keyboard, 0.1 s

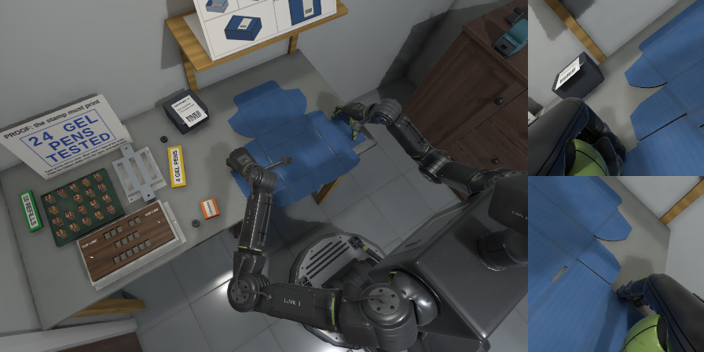R 358 911 612, 3 100 -3, -54 4 84, 96, tips 15 -12 123, 21 106 124, 4 107 126, -13 107 122, -28 104 102. L -24 916 446, -11 98 19, 54 22 -81, 0, tips 21 -44 80, 16 -53 126, 6 -44 74, -10 -40 67, -22 -39 60. Base. Camera 1668, 5 91 40, 100 -6 0

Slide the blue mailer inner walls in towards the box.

R> d7 s12 middle 0 -1 -1 L> d8 f1 s13 index 1 2 -1
